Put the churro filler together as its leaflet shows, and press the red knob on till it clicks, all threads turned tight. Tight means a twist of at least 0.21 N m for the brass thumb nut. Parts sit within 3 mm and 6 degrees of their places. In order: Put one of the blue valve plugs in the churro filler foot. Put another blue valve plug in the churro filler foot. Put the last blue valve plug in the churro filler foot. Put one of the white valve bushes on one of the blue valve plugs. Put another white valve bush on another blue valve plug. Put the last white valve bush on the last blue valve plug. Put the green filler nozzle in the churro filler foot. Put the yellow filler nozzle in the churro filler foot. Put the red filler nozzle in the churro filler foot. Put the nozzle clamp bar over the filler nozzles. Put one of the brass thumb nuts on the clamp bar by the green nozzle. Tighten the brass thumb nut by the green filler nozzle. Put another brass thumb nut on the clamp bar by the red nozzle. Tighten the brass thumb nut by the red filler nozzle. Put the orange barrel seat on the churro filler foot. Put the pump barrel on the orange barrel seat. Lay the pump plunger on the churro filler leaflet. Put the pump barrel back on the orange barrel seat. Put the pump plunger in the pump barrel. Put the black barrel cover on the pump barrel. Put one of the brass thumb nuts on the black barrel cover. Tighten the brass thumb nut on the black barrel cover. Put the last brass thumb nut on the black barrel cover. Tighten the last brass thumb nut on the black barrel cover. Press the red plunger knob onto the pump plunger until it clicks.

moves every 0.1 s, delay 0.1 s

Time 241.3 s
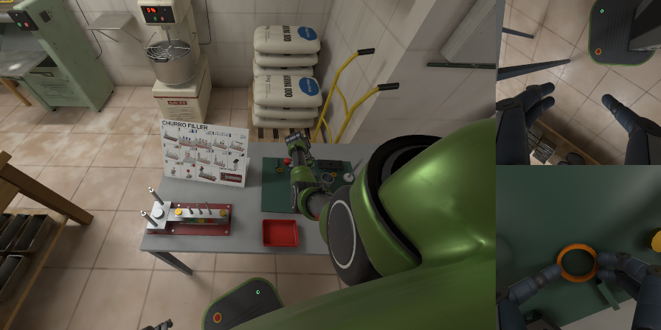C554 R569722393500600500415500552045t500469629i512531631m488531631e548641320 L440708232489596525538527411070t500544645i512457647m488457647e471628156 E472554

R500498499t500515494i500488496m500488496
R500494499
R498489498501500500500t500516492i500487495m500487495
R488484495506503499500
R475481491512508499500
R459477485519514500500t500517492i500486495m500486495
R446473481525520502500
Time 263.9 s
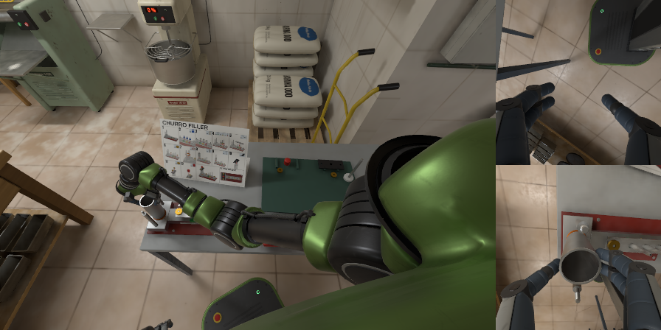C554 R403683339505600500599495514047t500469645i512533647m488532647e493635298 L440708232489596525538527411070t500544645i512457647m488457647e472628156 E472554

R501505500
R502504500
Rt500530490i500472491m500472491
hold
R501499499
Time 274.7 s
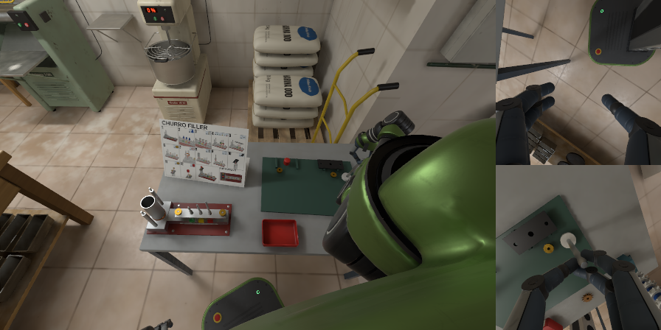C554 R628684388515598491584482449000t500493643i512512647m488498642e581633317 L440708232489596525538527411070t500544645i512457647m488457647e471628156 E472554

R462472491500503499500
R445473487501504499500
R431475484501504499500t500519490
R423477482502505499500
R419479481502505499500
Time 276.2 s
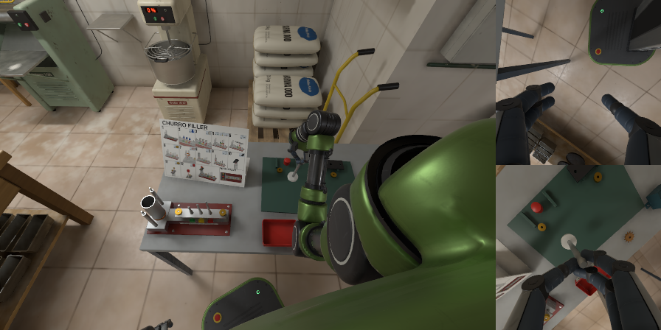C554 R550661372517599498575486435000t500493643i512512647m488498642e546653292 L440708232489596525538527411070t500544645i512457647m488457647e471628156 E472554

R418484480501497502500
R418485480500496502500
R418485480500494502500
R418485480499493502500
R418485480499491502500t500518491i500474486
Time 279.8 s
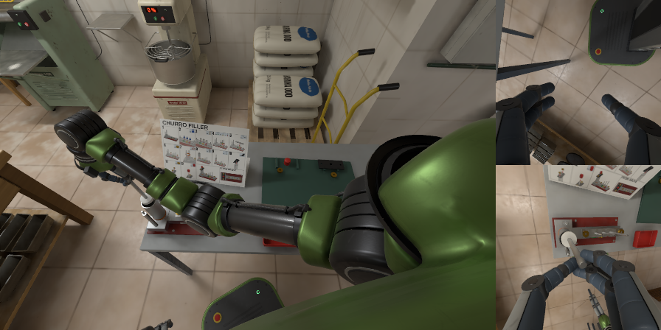C554 R403642338524597504597476504000t500492644i512511646m488498642e477619302 L440708232489596525538527411070t500544645i512457647m488457647e472628156 E472554

hold
R502505500499500501500
R502510499498500501500
R502513500
R502512500
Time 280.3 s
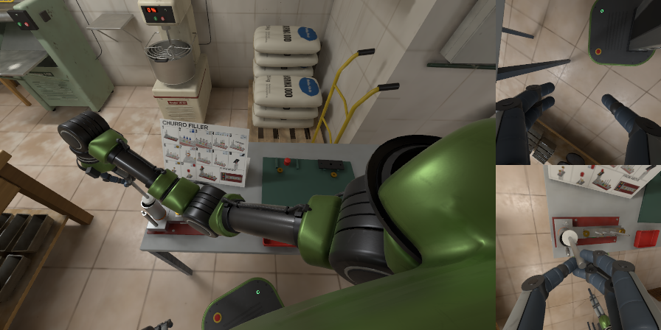C554 R403644338524597503597476505000t500492644i512511646m488497642e478620302 L440708232490596525538527411070t500544645i512457647m488457647e472628156 E472554

R501510500
R501511499
R502517499
R503524499
R504529500
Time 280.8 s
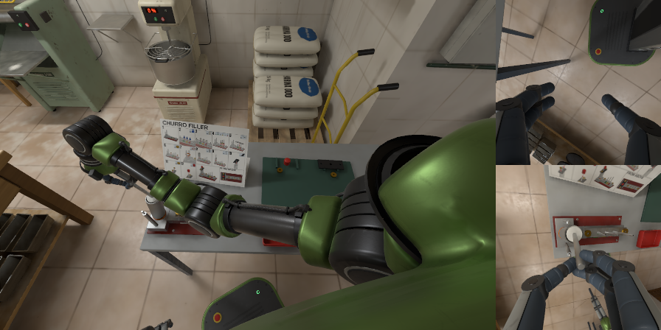C554 R403648339523597503597477505000t500491645i512510645m488497642e478621303 L440709232489596525538527411070t500544645i512457647m488457647e472628157 E472554

R503530500t500519490
R503532499
R502531499t500522488
R503533498
R503534499
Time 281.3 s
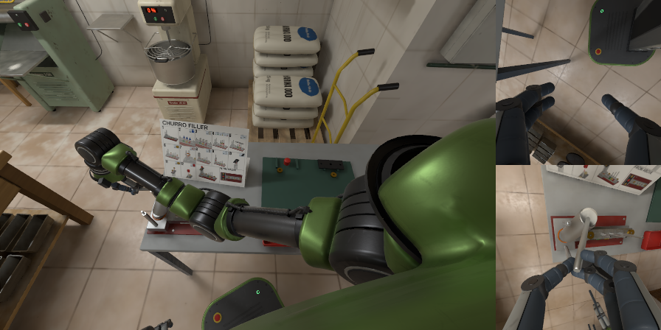C554 R403658339524597503597476504000t500490646i512512645m488496641e480624301 L440708232489596525538527411070t500544645i512457647m488457647e472628157 E472554

R502533499
R501531499t500522489i500473487m500494496
R501527498
R500522498
R499517498
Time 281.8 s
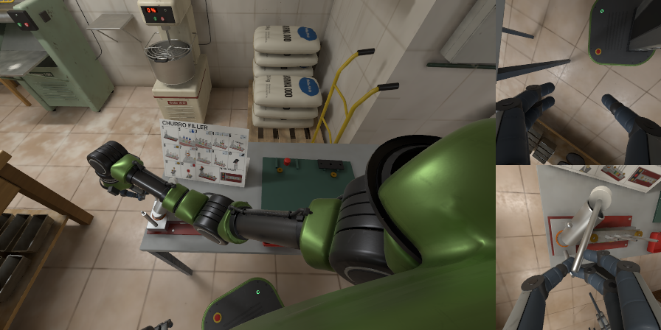C554 R404669338525597504597475504000t500490646i512515645m488496642e483627299 L440708232489596525538527411070t500544645i512457647m488457647e472628156 E472554

R498512499i500469486m500493495
R499508499i500471488
hold
Ri500470487m500492495
R500500499t500521486i500482493m500493496
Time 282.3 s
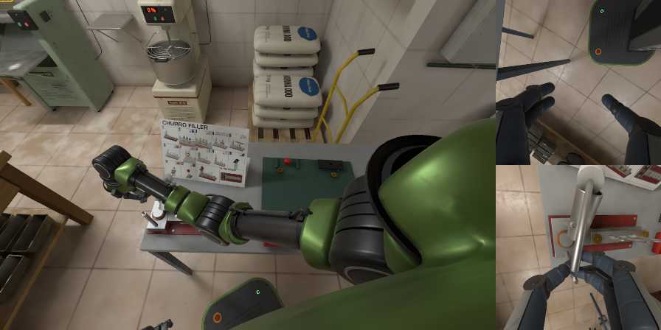C554 R404674338524597503597476504000t500496643i512501641m488497641e484628299 L440708232489596525538527411070t500544645i512457647m488457647e472628156 E472554

Rt500520487i500490497m500491496
hold
Ri500489495
hold
hold
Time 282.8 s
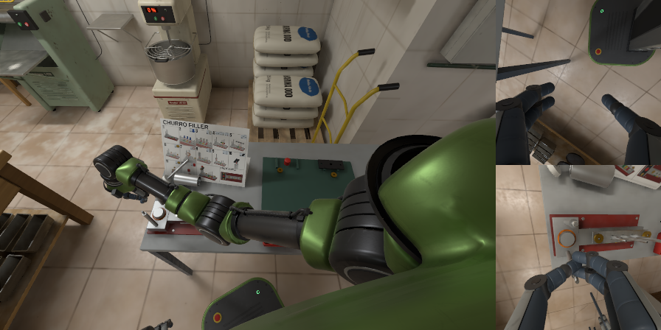C554 R403674338523597503597476505000t500497643i512500643m488497642e484628299 L440708232489596525538527411070t500544645i512457647m488457647e472628156 E472554

Rt500518489i500490495m500492496
Rt500513492i500494497m500496498
R501494499t500507495i500499499m500501500
R502489499t500494499i500510502m500513503
R502488499t500484502i500519504m500523505
Rt500482502i500520504m500523505
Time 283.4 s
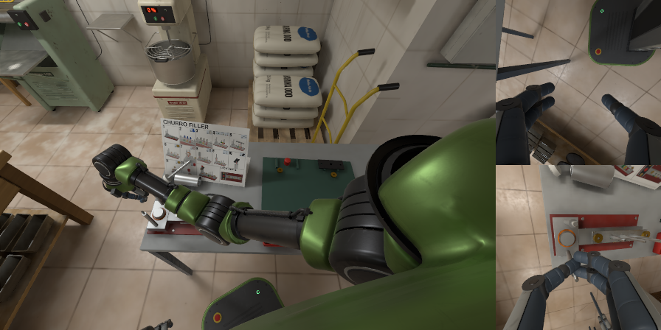C554 R403672338523597503597477505000t500493642i512505643m488502642e484628299 L440708232490596525538527411070t500544645i512457647m488457647e472628156 E472554

Rt500487502m500515503
R501498500i500506501
Rt500499501
Rm500500501
Ri500499500m500499500
Rt500501500m500499500
R501499499
Rt500501500m500499500
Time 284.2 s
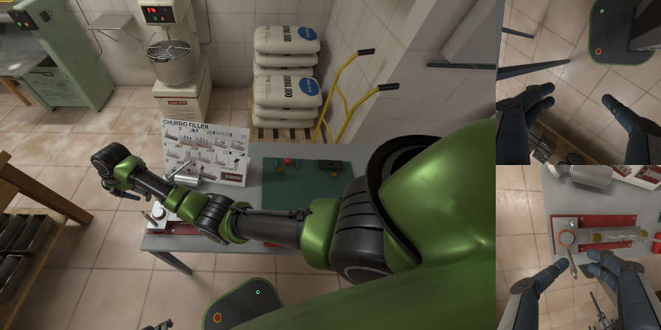C554 R403671338523597503597476505025t500478646i512520647m488521647e484628299 L440708232489596525538527411070t500544645i512457647m488457647e472628156 E472554

R500499499
hold
R501499499
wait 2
R500496504501489502500
R498493510503478504500
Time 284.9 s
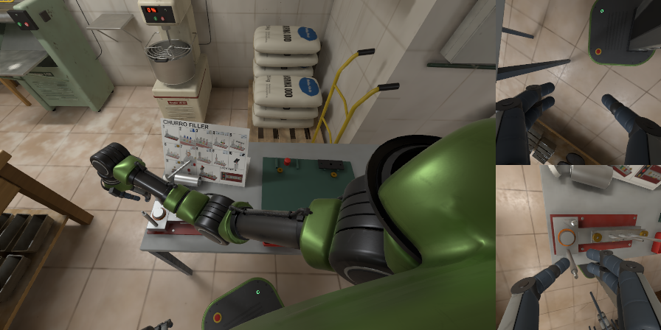C554 R403671338523597503597477505024t500479646i512520647m488520647e483627299 L440708232489596525538527411070t500544645i512457647m488457647e472628156 E472554

R496491514505468507500
R496491516507463509500
R496491516508461510500
R497492516510460511500
R497492515511459511500
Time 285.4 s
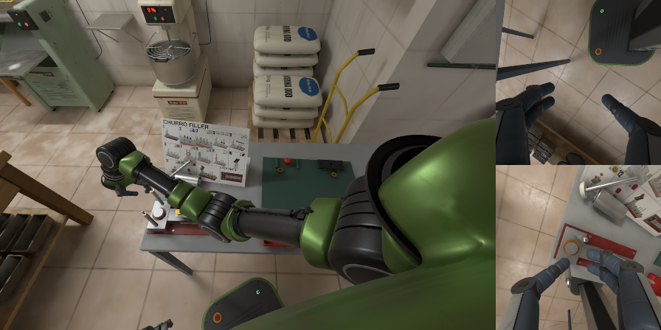C554 R401668344509598518588483544024t500479646i512520647m488520647e485628301 L440708232489596525538527411070t500544645i512457647m488457647e472628156 E472554

R497493514512459510500
R497492514513459509500
R497493514514459509500
R498493514515459508500
R499494514515460507500
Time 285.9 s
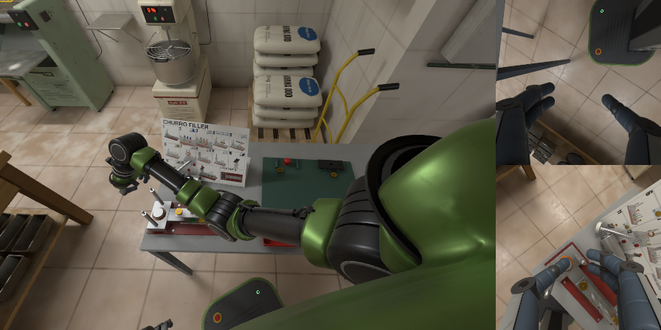C554 R399665350483593532554482582024t500479646i512520647m488520647e489631303 L440708232490596525538527411070t500544645i512457647m488457647e472628156 E472554

R499493513516460506500
R499493513517460505500
R500492514518460504500
R500492515518460502500
R500492515519461501500
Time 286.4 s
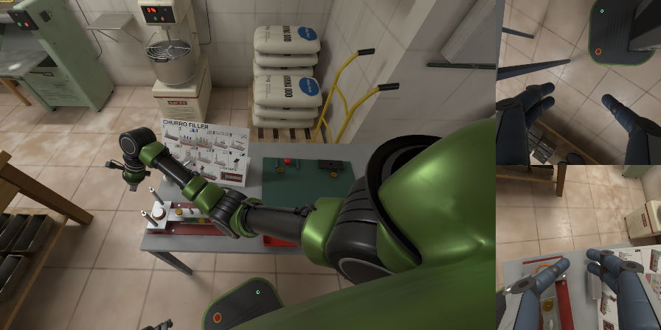C554 R398663356457583536507463593024t500479646i512520647m488520647e492632305 L440708232489596525538527411070t500544645i512457647m488457647e472628156 E472554

R500492515519461499500
R501492515519461497500
R502492515519461496500
R502491515519461494500
R503491515519461492500
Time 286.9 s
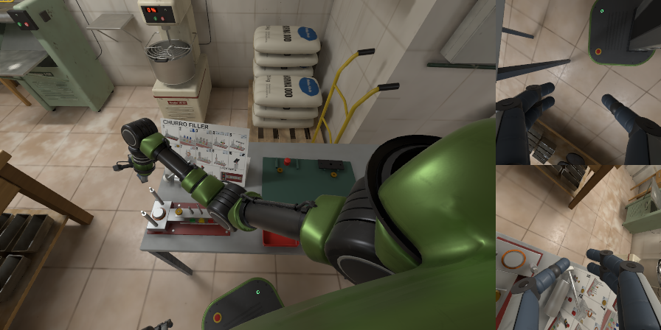C554 R397660362441576529461442572024t500479646i512520647m488520647e490629308 L440708232489596525538527411070t500544645i512457647m488457647e472628156 E472554

R503491515519462490500
R503490516519462488500
R503490515518463486500
R504490515517463485500
R504490514516463484500
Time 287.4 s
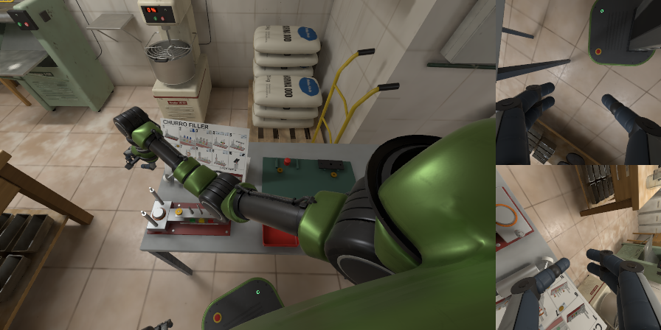C554 R398656368441579517426438526024t500479646i512520647m488520647e486622312 L440708232489596525538527411070t500544645i512457647m488457647e472628156 E472554

R505490514516463483500
R505490514515463481500
R505490514514463480500
R505489514513463479500
R506489513512463479500
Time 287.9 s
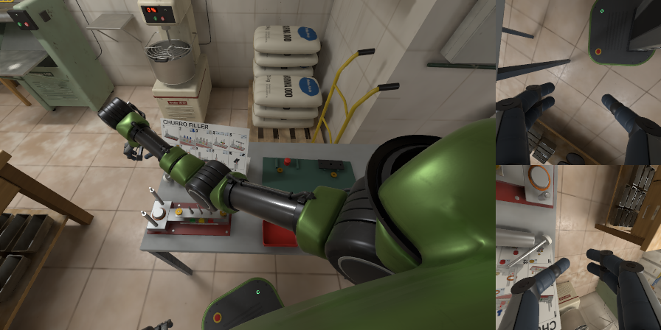C554 R399653374455589507413458474024t500479646i512520647m488520647e479612315 L440708232489596525538527411070t500544645i512457647m488457647e472628156 E472554

R507489513511464479500
R508489513510464479500
R508489513508463478500
R509490513507463478500
R509490513506463478500
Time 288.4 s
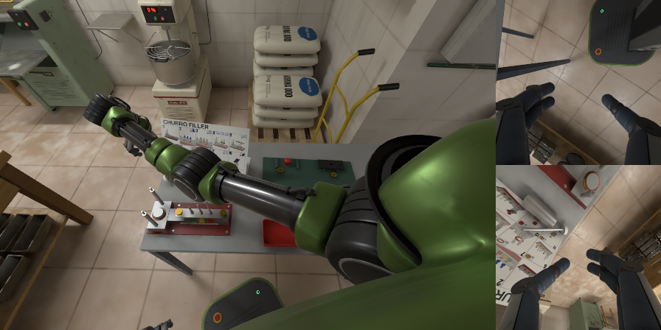C554 R402650379480598503430488430024t500479646i512520647m488520647e473601317 L440708232489596525538527411070t500544645i512457647m488457647e472628156 E472554

R510490513505463478500
R511489514504463478500
R512489514502462478500
R513488515501462479500
R514488516499462479500
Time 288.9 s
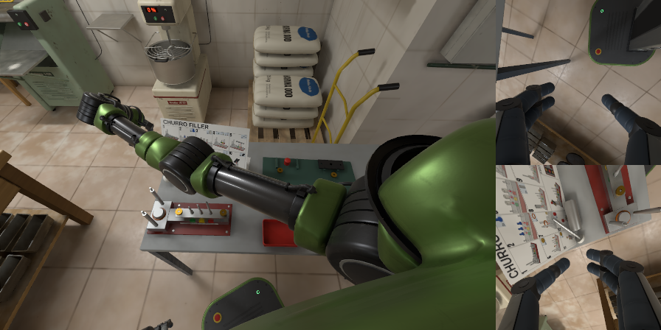C554 R406646385508600505473507404024t500479646i512520647m488520647e470593318 L440708232489596525538527411070t500544645i512457647m488457647e472628156 E472554

R515487517498463481500
R515487517496465482500
R514489515496471485500
R511491512496477488500
R508493507497486493500
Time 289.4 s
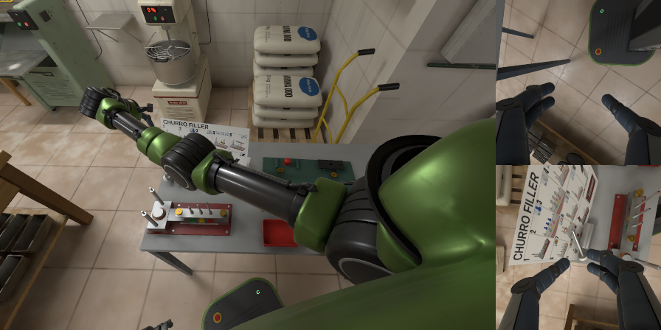C554 R412642391529595509521503402024t500479646i512520647m488520647e470591319 L440708232489596525538527411070t500544645i512457647m488457647e472628156 E472554

hold
R503498501499497499500
hold
hold
hold
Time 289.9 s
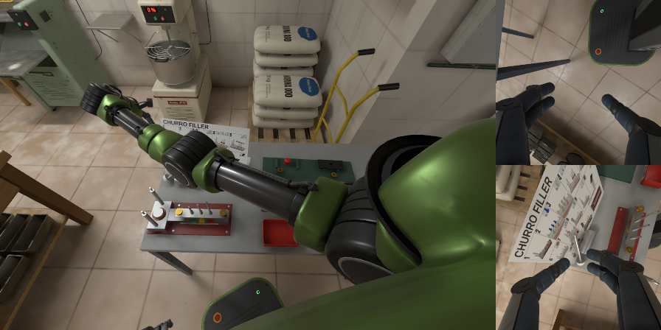C554 R413641393533594510530500405024t500479646i512520647m488520647e471591320 L440708232489596525538527411070t500544645i512457647m488457647e472628156 E472554

hold
R502503499e500503501 L501504500e499505501
R502511499e500510501 L501511500e499512501
R502520499e500518500 L501521500e499520501
R502529499e500523501 L501529500e499526501
R502531500e500525501 L501532499e500528501
R502530500e500526501 L501530499e500529501
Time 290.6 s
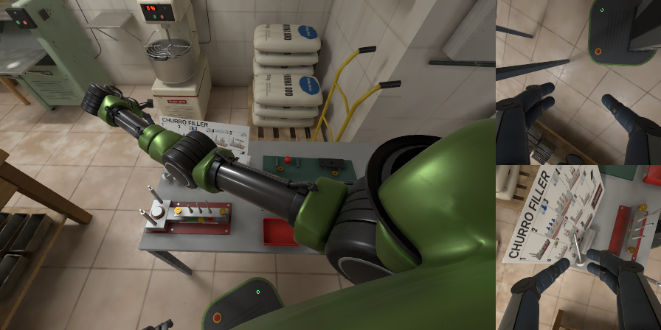C554 R413641393532594510530500405024t500479646i512520647m488520647e471592320 L440709232489596525538527411070t500544645i512457647m488457647e472630156 E472554

R502528500e500527501 L501529499e500529501
R502526499e500527500 L501527500e500529500
R502526499e500527500 L501526500e500528500
R502526499e500526500 L501526500e500528500
R502525499e500526500 L501525500e500528500
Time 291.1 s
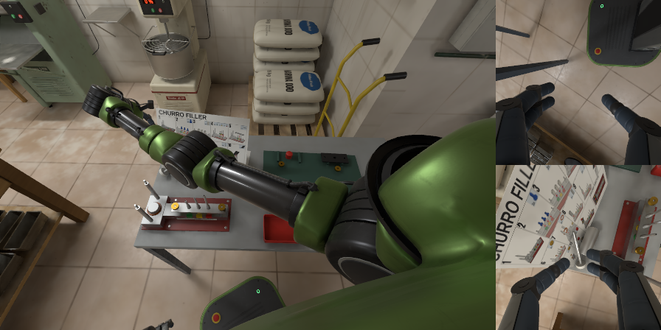C554 R413642393533594510530500405024t500479646i512520647m488520647e471591320 L440710232489596525538527411070t500544645i512457647m488457647e472629156 E472554

R502521499e499525501 L501522500e500527499
R502514499e499520501 L501514500e500521499
L502507499
hold
hold
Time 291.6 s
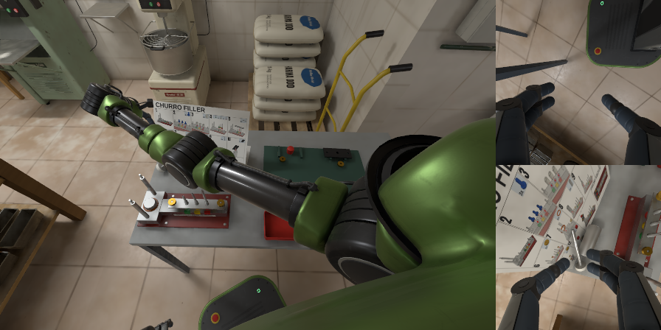C554 R413641393533594510530500405024t500479646i512520647m488520647e471591320 L440709232489596525538527411070t500544645i512457647m488457647e472628156 E472554

hold
hold
R504511500503499500500
R507524501508498500500
R510541501515494501500
R514553501521490503500
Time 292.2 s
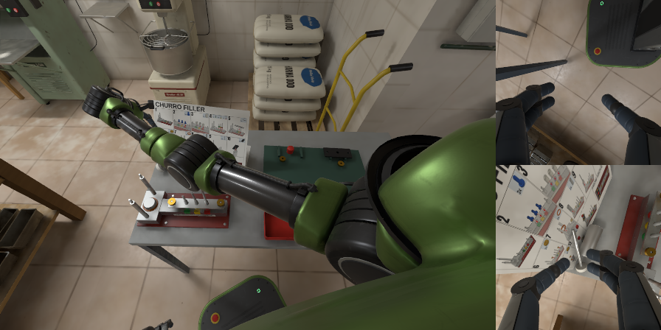C554 R414643393532594513530503405024t500479646i512520647m488520647e472595319 L440709232490596525538527411070t500544645i512457647m488457647e472628156 E472554

R517558499526483505500
R519558496527478507500
R520550493526476509500
R520542492522476509500
R518532492518480509500
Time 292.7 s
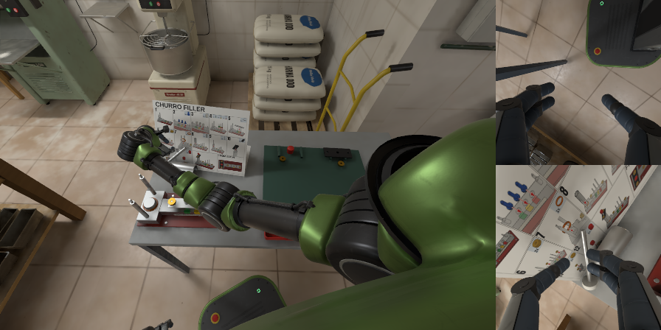C554 R419664394520586547548533419024t500479646i512520647m488520647e488628306 L440709232490596525538527411070t500544645i512457647m488457647e472628156 E472554

R514523493513485507500
R509514494508491505500 L500500500
hold
hold
R501500499501500501500
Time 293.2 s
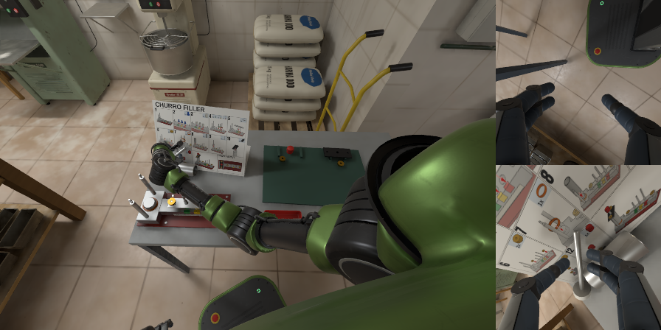C554 R423674392502577563559550437024t500479646i512520647m488520647e503643297 L440709232489596525538527411070t500544645i512457647m488457647e472628156 E472554

hold
hold
hold
hold
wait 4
R501505505
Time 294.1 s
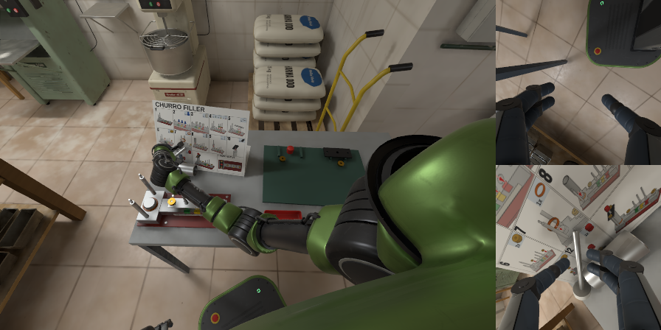C554 R423674392501577564558551437024t500479646i512520647m488520647e504643296 L440709232489596525538527411070t500544645i512457647m488457647e472628156 E472554

R501511510500500501500
R501515514
R501515514
R501513512
R501512510
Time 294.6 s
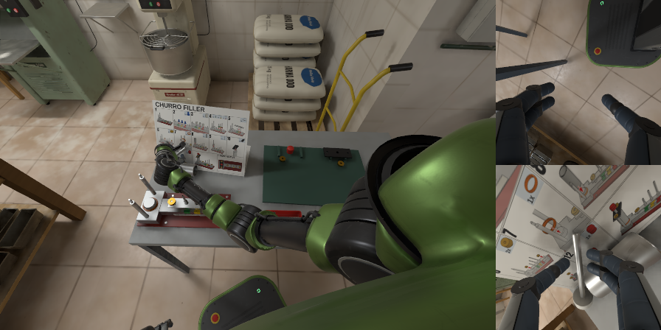C554 R423678396501577564558552437024t500479646i512520647m488520647e503642298 L440709232489596525538527411070t500544645i512457647m488457647e472628156 E472554

R501509507
hold
R501502502
hold
hold
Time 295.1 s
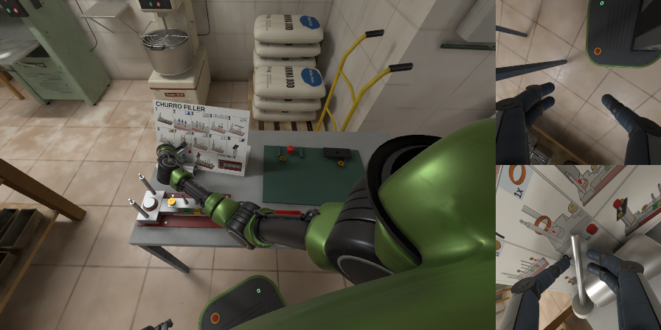C554 R423681398501577564558552437024t500479645i512520647m488520647e502640300 L440709232489596525538527411070t500544645i512457647m488457647e472628157 E472554

Rt500504500i500496500m500495500
Rt500505500i500495500
Rt500505500i500495500m500494500
Rt500505500i500495500m500494500
Rt500505500i500495500m500494500
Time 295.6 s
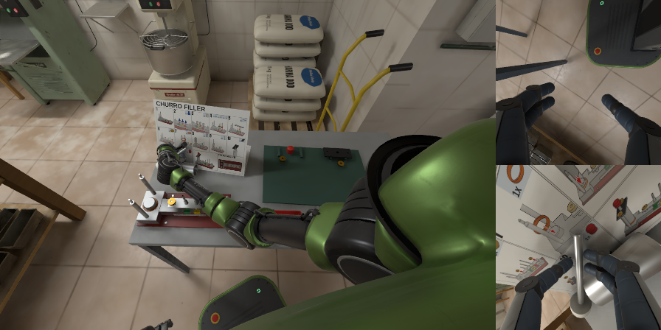C554 R423681398501577564558552437014t500484645i512515647m488514647e502640300 L440709232489596525538527411070t500544645i512457647m488457647e472628156 E472554

Rt500505500i500494500m500494500
Rt500501500i500499500m500499500
Rt500507497i500495497m500495497
Rt500513494i500490495m500490495
Rt500517491i500486494m500486494
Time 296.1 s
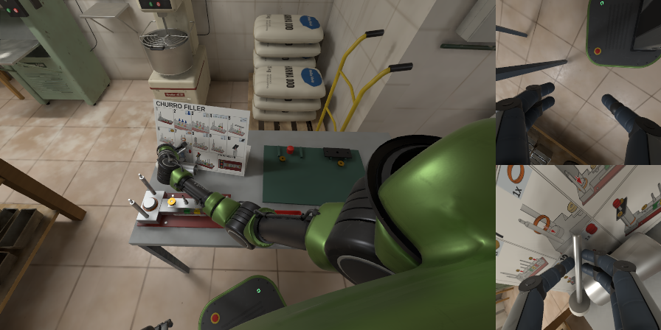C554 R423681398501577564558552437008t500487646i512513647m488511647e502640300 L440709232489596525538527411070t500544645i512457647m488457647e472628156 E472554

Rt500516492m500487494
hold
hold
R501497498
R501494497
R501491496
